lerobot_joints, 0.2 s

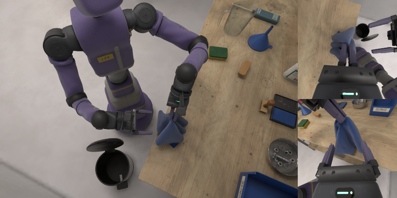R joints 31 12 -22 109 -114 66 -32, 394 47 1061, 33 89 -31, 94 -34 0, 68. L joints 60 51 -39 115 -109 82 13, 414 134 1088, 48 -37 -79, -61 -79 0, 5. Torso joints 418. Camera 548 -5 1723, -34 12 -93, 36 93 -1
{"right_j1.pos": 30.7, "right_j2.pos": 12.4, "right_j3.pos": -22.4, "right_j4.pos": 108.7, "right_j5.pos": -114.1, "right_j6.pos": 65.8, "right_j7.pos": -32.1, "right_grip.pos": 100, "left_j1.pos": 60.4, "left_j2.pos": 51.1, "left_j3.pos": -39.4, "left_j4.pos": 114.9, "left_j5.pos": -108.8, "left_j6.pos": 82.4, "left_j7.pos": 12.8, "left_grip.pos": 8, "t1.pos": 417.7}

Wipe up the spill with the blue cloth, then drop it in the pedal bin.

{"right_j1.pos": 30.6, "right_j2.pos": 12.3, "right_j3.pos": -22.5, "right_j4.pos": 108.6, "right_j5.pos": -114.2, "right_j6.pos": 65.7, "right_j7.pos": -32.2, "right_grip.pos": 100, "left_j1.pos": 60.6, "left_j2.pos": 50.1, "left_j3.pos": -39.7, "left_j4.pos": 114.7, "left_j5.pos": -108.6, "left_j6.pos": 82.0, "left_j7.pos": 11.4, "left_grip.pos": 6, "t1.pos": 417.8}
